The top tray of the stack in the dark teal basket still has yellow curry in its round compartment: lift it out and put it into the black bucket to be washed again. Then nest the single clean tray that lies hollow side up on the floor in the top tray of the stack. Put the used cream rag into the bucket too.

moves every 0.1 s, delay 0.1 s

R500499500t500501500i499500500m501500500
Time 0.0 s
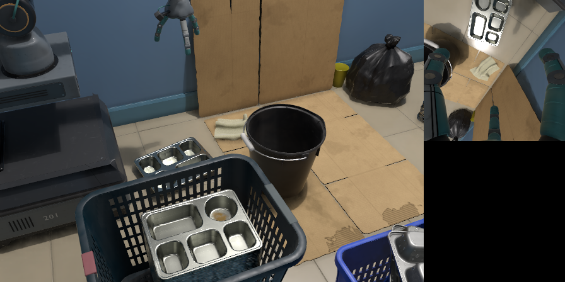C540 R472658568500600500465500594142t500418647i571541647m429541647e421538548

R501500491500504500500t500512500i490494500m510494500
R503502477500509500500
R507505458500516500500t500510499i491495499m509495499
R510507441500523500500t500507499i491495499m509495499
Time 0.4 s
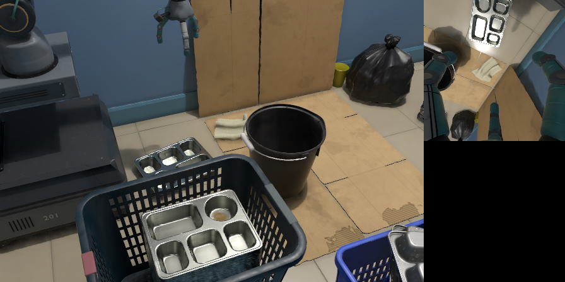C540 R473658562500600500474500596123t500430647i560535647m440535647e422538544

R511509430500527500500t500506500i490495500m510495500
R511510424500530500500t500505500i490494500m510494500
R512510423500530499500t500506500i489494500m511494500
R512510423499531500500t500507500i490494500m510494500
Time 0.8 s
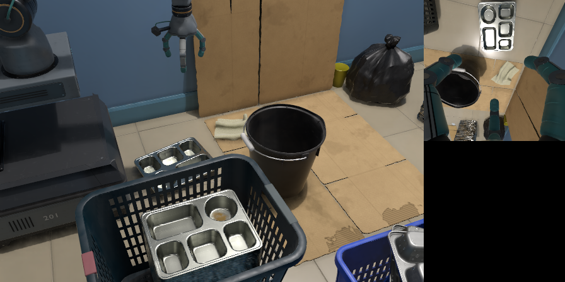C540 R477662538500600501507499600100t500438646i548528647m452528647e427539531

R512510423499531500500t500508500i490494500m510494500
R512510423499530500500t500509500i495497500m505497500
R512510423499530500500t500509500i496497500m504497500
R512510423499530500500t500509500i496498500m504498500
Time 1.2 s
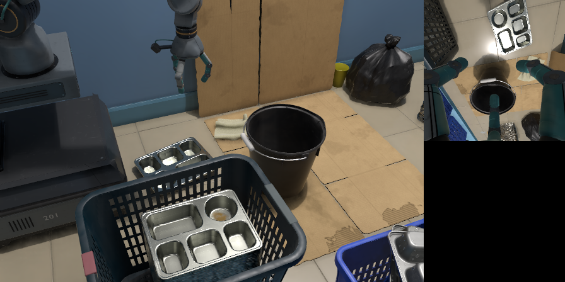C540 R482666511500600501542500591080t500449646i540523647m460523647e431543516

R512510423499531500500i499500500m501500500
R512510423499531499500t500508499i488493498m512493498
R512510423499530499500t500504500i499499500m501499500
R512510423499530499500t500510499i488493498m512493498
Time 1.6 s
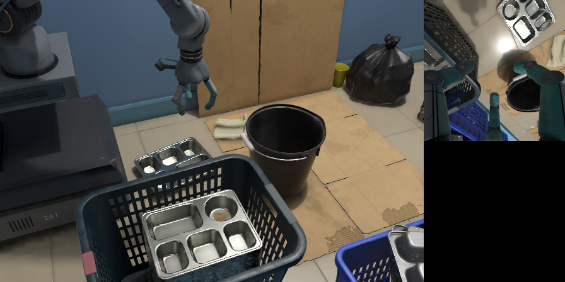C540 R486669485500600500571500570062t500458646i533519646m467519646e434550501

R512510423500530500500t500500501i504502501m496502501
R512510423500531500500
R512510423500530500500
R512510423499530500500t500499500
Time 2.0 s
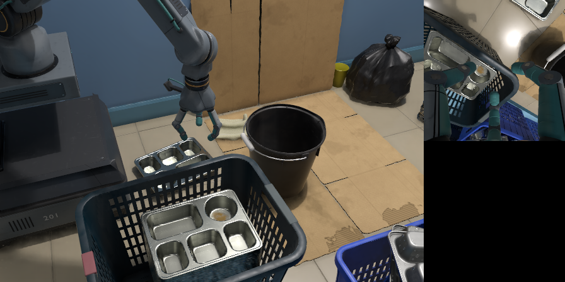C540 R491673459500600501592500540066t500458647i535520647m465520647e436561486

R511510425499530500500
R511510427499529500500
R510508435499526499500
R508507445499522499500
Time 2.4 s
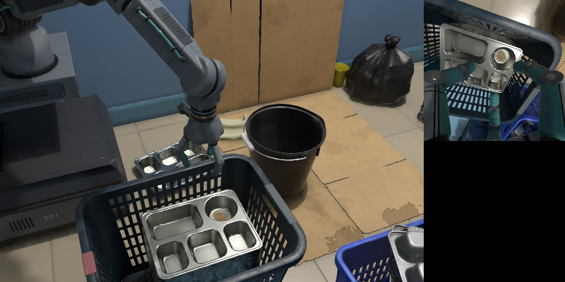C540 R495677434499600501600501507067t500458647i536521647m464521647e438577472

R505504462499515499500
R503502480
hold
hold
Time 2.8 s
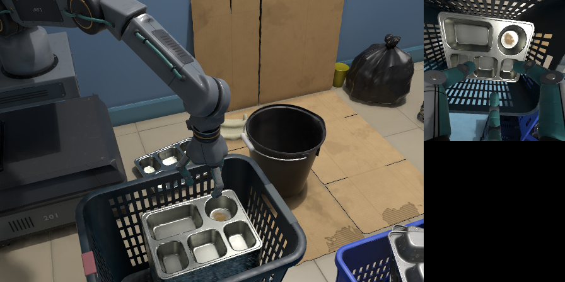C540 R497678424500600501600500494067t500458647i536521647m464521647e438586467

R500499500
hold
hold
hold
R500498501
hold
hold
R500498500
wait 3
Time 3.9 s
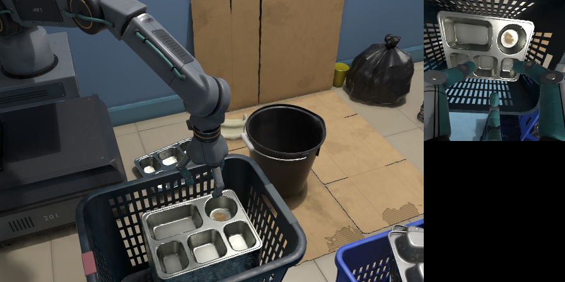C540 R497678424500600500600500494067t500458647i536521647m464521647e438585467

R500500500
R500503500e500505500
R500510501e500512500
R500519501e500520500
R500527501e501526500
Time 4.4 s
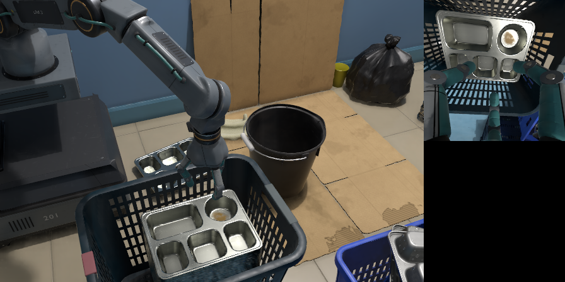C540 R497681424500600500600500494067t500458647i536521647m464521647e438589467

R500530500e501529500
R499530500e501529500
R499529500e500529500
R499528500e500529500
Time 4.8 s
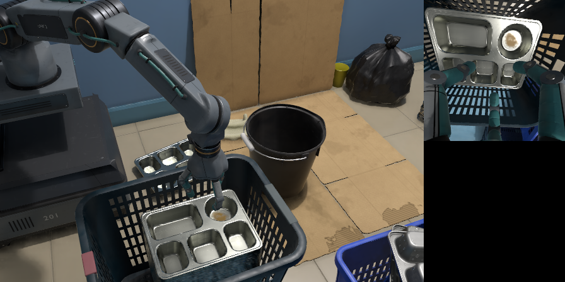C540 R497691424500600500600500494067t500458647i536521647m464521647e438599467

R500527500e500529500
R500527500e500529500
R500527501e500529500
R500526501e500528500
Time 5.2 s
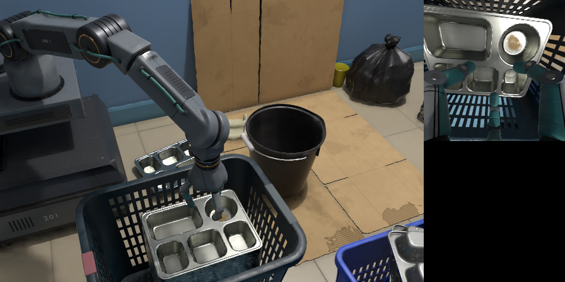C540 R497701424500600500600500494067t500458647i536521647m464521647e438609467

R500522501e500525501
R500514500e500518501
hold
hold
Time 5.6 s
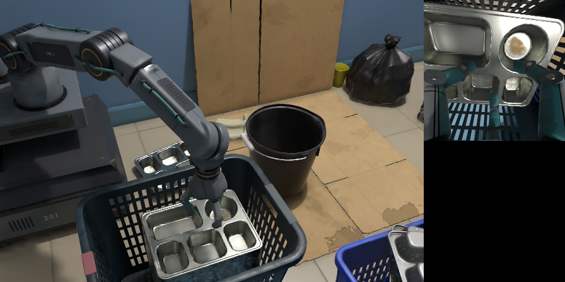C540 R497707424500600500600500494067t500458647i536521647m464521647e438615467

hold
R499510500
R498519500
R498526500
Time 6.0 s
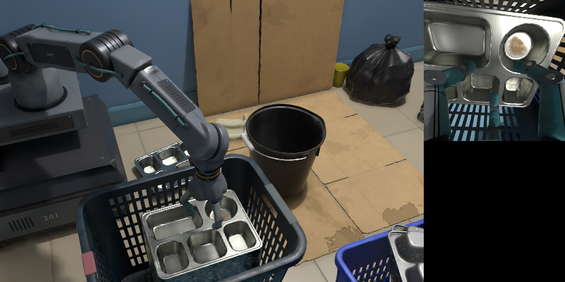C540 R497710424500600500600500494067t500458647i536521647m464521647e438617467

R499526500
R500524500
R500523500
R500522500
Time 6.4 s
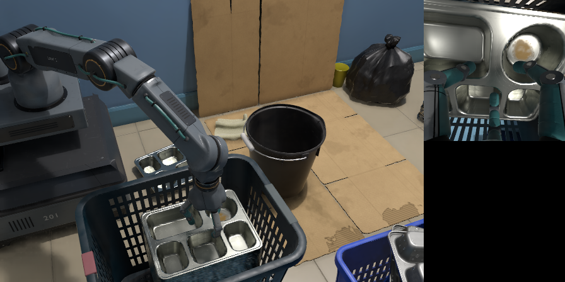C540 R497719424500600500600500494067t500458647i536521647m464521647e439623466

R499522500
R499515500
hold
Rm501503500
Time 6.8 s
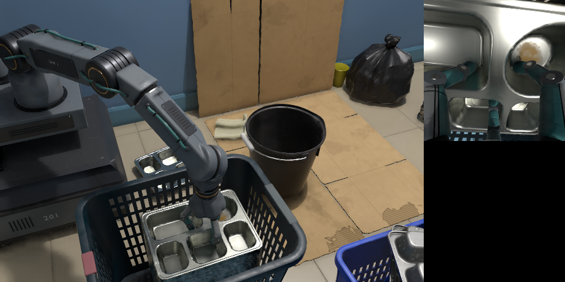C540 R496725424500600500600500494067t500458647i536521647m463519647e439626466

Rt500505500i495497500m506500500
R501500500500500500500
Rt500505500m506499500
Rt500506500i499500500m506499500
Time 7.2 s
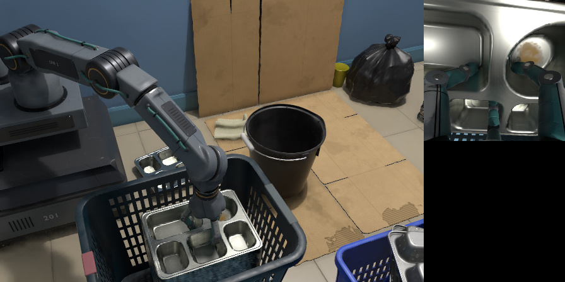C540 R496725424500600500600500494060t500463647i534519647m466517647e439627466

Rt500506500
Rt500506500m506500500
Rt500506500i499501500m502502500
Rt500506500
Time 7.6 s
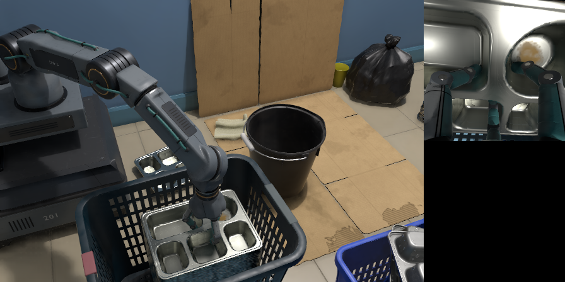C540 R497725424500600500600500494055t500470647i534519647m467516647e439627466

Rt500506500
R500500501t500506498i491495498m510497498
Rt500517492i477486491m525488490
R500500501500500500500t500527486i465479482m537481481
Rt500529484i462479479m539480477
Rt500528485m538480478
Rt500527486
hold
R500499500
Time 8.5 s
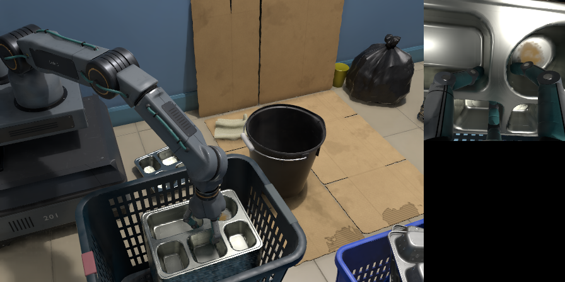C540 R496725424500600500600500494049t500474646i532518646m469516646e440627466

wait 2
R500490500
R500479500
R500464500
R500451500
R500437500
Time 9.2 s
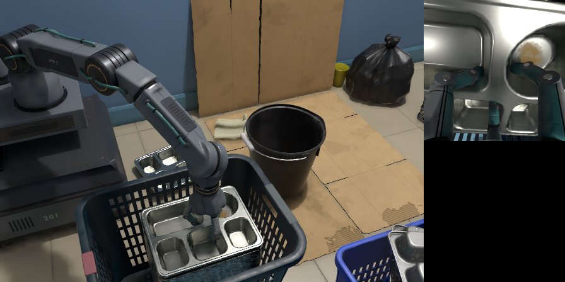C540 R497718424500600500600500494049t500474646i532518646m469516646e438620466

R501427501
R504423507499501499500
R510424515498501498500
R520433529497502496500
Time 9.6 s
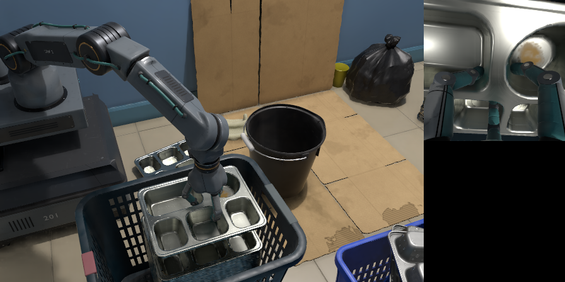C540 R497695425501600500600499493049t500474646i532518646m469516646e435606470

R529445541496503494500
R537460552496504492500
R542473559496505490500
R545481562497505489500
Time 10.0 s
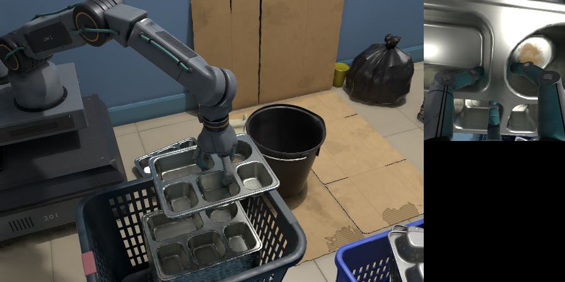C540 R508677439509600495599491490049t500474646i532518646m469516646e436594482

R545485563497505488500i462480479m539481478
R545486563498504488500
R545486563499504488500
R546488563501504487500
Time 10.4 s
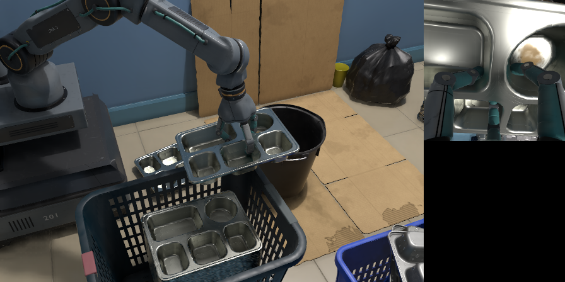C540 R523672460522597491596477485049t500474646i532518646m469516646e439590494

R546490563501504486500
R545494563502504484500
R545497563502504483500
R545501563504503481500
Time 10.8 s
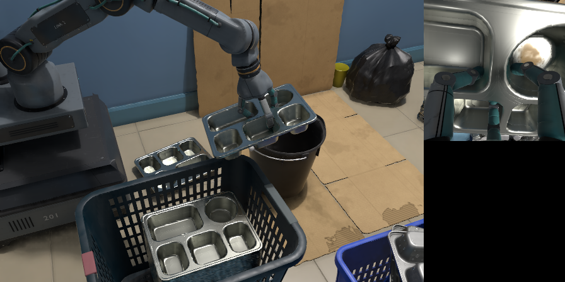C540 R539670482537593491590462480049t500474646i532518646m469516646e443590506

R545505562504503480500
R544510562505502479500
R543514561506502479500
R542517559507501478500
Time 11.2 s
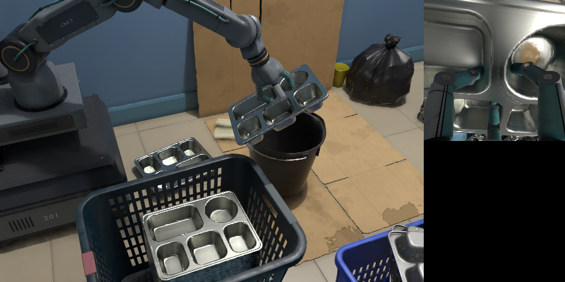C540 R555672503557582494579444474049t500474646i532518646m469516646e447594516

R541521556508501477500
R540523554508501477500
R538525552508500477500
R533523546508500479500
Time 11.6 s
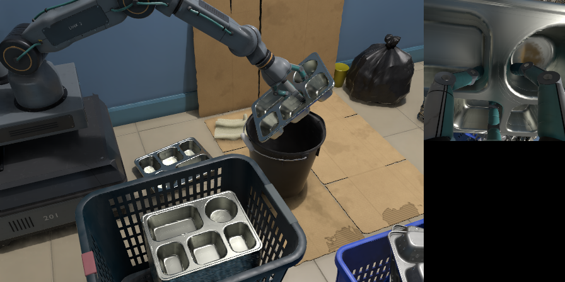C540 R570679523575566500562429467049t500474646i531519646m469516646e452605524

R526520537507499483500
R516511523504499489500
R508505512
hold
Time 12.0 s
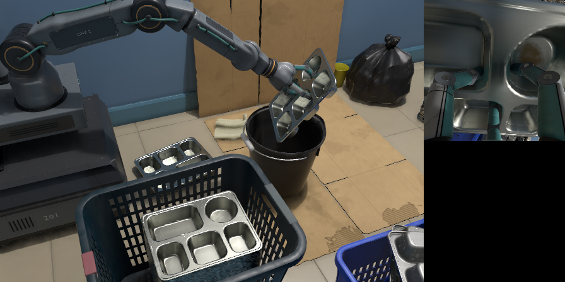C540 R578685535586551505549422461049t500474646i531519646m469516646e456616528

R500499500500500499500
hold
hold
hold
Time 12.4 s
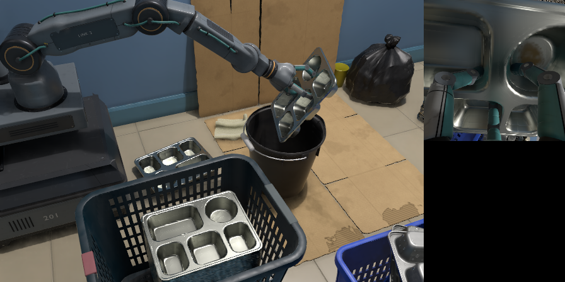C540 R579686536587550505548421461049t500474646i531519646m469516646e456616529

R500510499499500498500
R502523500499500496500t500526487i462481480m540482478
R502539500499499495500
R503546501499499495500
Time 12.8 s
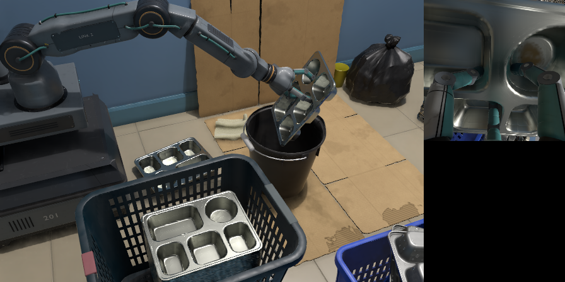C540 R580692536588547505545419462049t500474646i531519646m469516646e457622529

R501552500
R500553500
R499551500500500499500
R499547500500500499500
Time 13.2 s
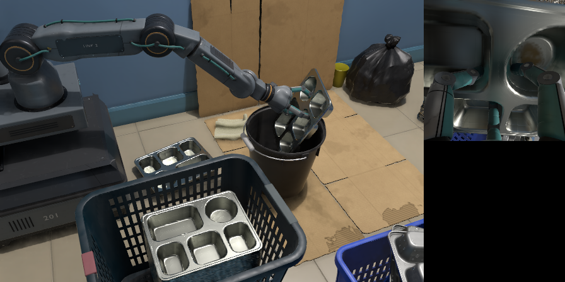C540 R580711536589545505543418463049t500474646i531519646m469516646e459638529

R500538500
R500529500
R499523500
R499520500m540483478
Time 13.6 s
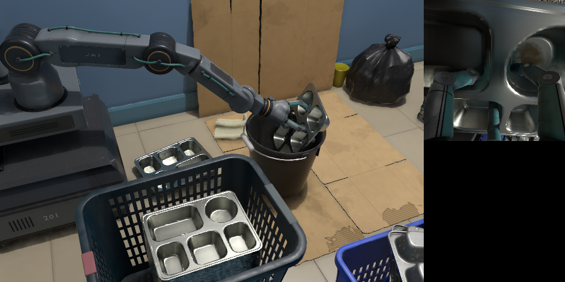C540 R580723536590544505543418463049t500474646i531519646m469516646e459651529

R499513500
hold
hold
hold
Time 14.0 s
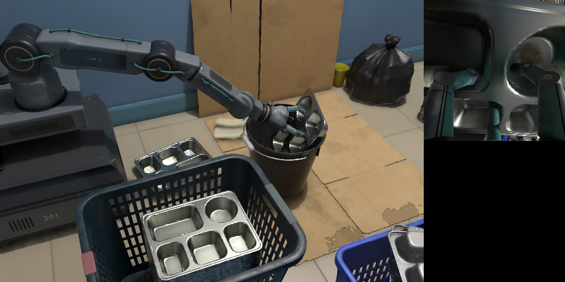C540 R580726536590544505543418463049t500474646i531519646m469516646e458655529

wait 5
R499498499t500514495i479489493m522491492
Rt500499500i499500500m501500500
R499497499t500498500i502501500m498501500
R499497500t500497500i503502500m497502500
Rt500487500i508505500m494506500
Rt500485500i506503500m493508500
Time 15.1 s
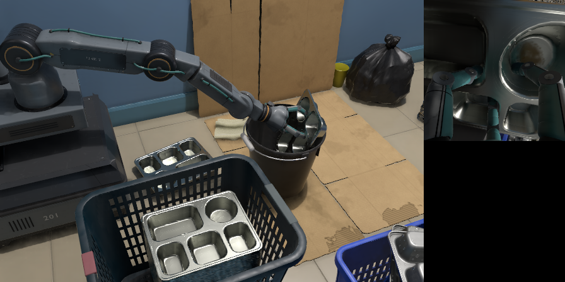C540 R580726536590544505543418463056t500470646i534520646m465515646e459654529

Rt500489500i501500500m493509500
Rt500497500m495509500
Rm497509500
Rm499508500
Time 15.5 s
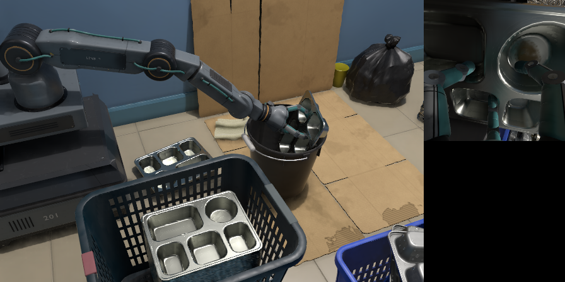C540 R580726536590544505543418462072t500457646i537521646m458521646e459654529

hold
Rm501506500
R497495499
R490488499m502506500
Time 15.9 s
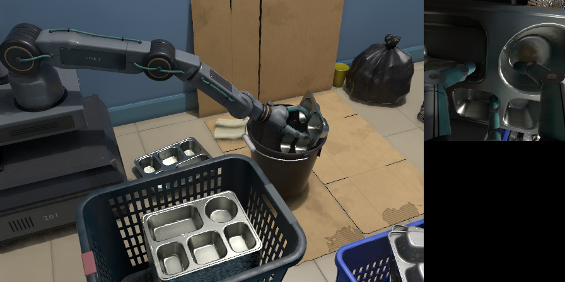C540 R580726536590544505543418462072t500458646i536521646m458523646e459654529

R482481499
R474475498498499501500
R467471498496498503500m503504500
R461469496493497505500m503500500
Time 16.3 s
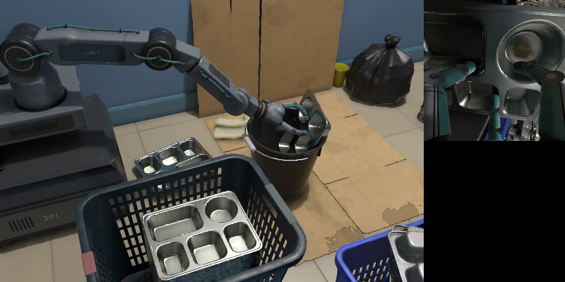C540 R574720535590544505543417463072t500458646i536521646m460527646e459637529

R454468496489495508500m503494500
R447465494486493510500m502493500
R442462494485491512500m502495500
R438460493484490513500
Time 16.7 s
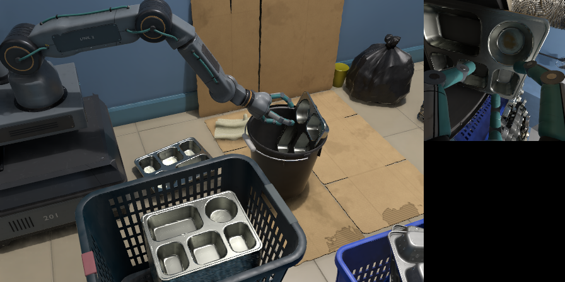C540 R558710534585552505551417477069t500458646i536521646m463522646e455612528

R434462494483489515500
R430469495482487516500
R427481496481484518500
R426497498481481519500
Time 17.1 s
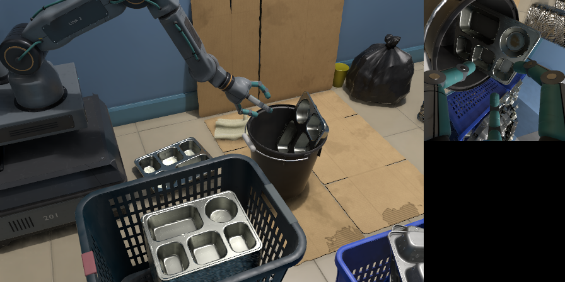C540 R535698532576565504565424501068t500458646i536521646m464521646e444589527

R428514500481480520500
R433531502482479521500
R438542504484478521500
R441548505486477520500
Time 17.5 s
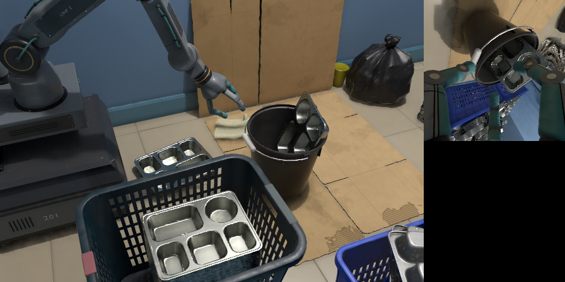C540 R512703531559581503576444532068t500458646i536521646m464521646e439583527

R442551506487477519500
R443552506488476519500
R445552506489476519500
R446553506491476519500
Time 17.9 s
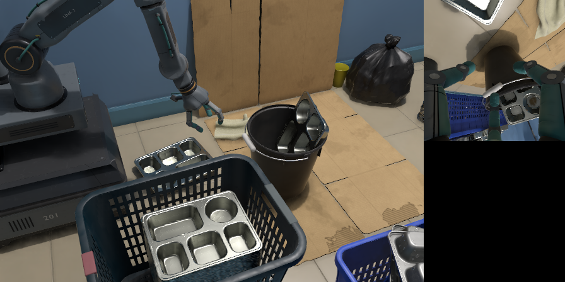C540 R491721533539592503573468560068t500458646i536521646m464521646e444589530

R448554505492477518500
R451557505494477517500
R454559505495478516500
R458562505496479515500
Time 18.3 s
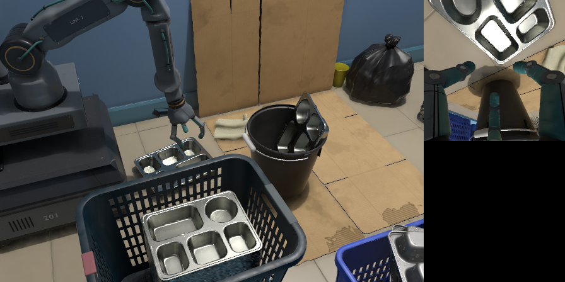C540 R473740535518598502558488581068t500458646i536521646m464521646e451603532

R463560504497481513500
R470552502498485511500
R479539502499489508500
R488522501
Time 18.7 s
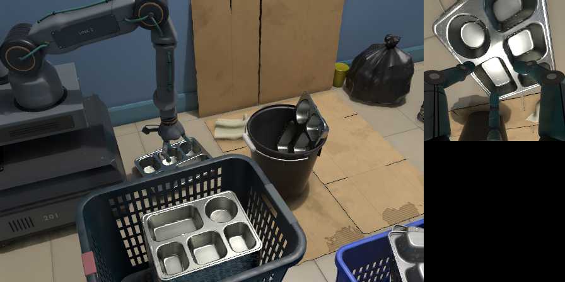C540 R461760536503600501540498592068t500458646i536521646m464521646e456620535

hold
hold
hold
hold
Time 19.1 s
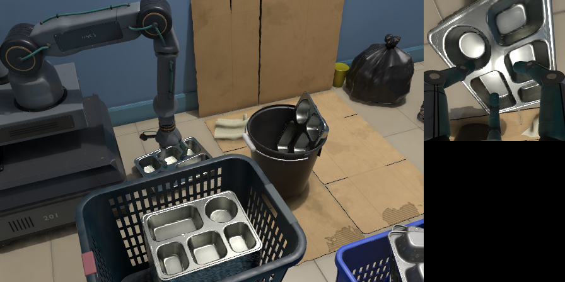C540 R459764536500600500537500593068t500458646i536521646m464521646e457623535

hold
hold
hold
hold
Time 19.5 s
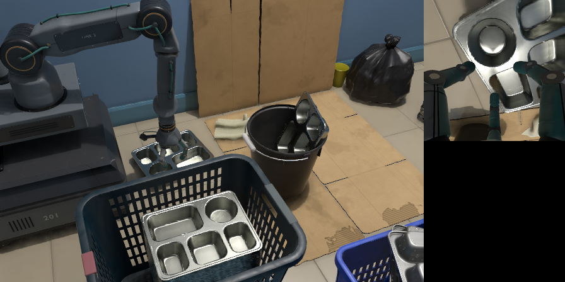C540 R459764536500600500537500593068t500458646i536521646m464521646e457623535

hold
R496501512
R492503525
R488505538
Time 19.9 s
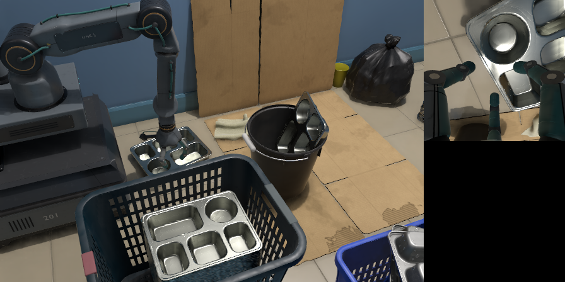C540 R458764538500600500537500593068t500458646i536521646m464521646e456623539

R486507542
R488513535
R492519524500500500500
R496524512
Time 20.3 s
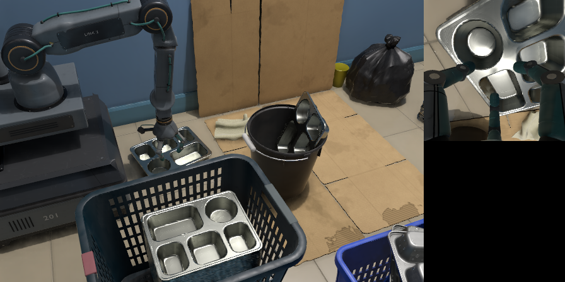C540 R454768550500600500537500593068t500458646i536521646m464521646e454627551

R498525505
R499525501
R500525500
R500525499
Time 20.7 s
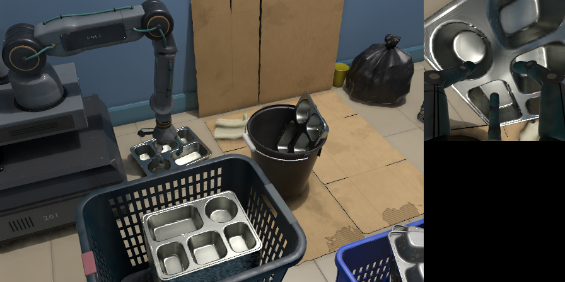C540 R453776552500600500537500593068t500458646i536521646m464521646e455636553

R500523499
R500516499
R500508500
hold
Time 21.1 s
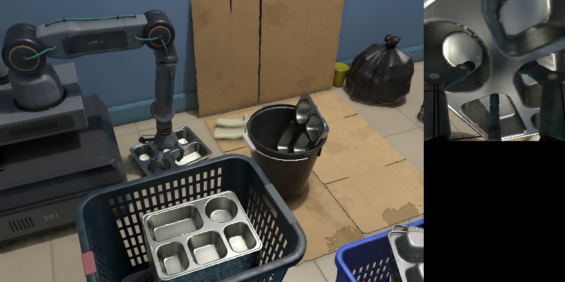C540 R453784552500600500537500593069t500458646i537523646m464521646e455642553

Rt500505500i501499500m504497500
hold
R500500500t500505500m504497500
Rt500505500m504498500
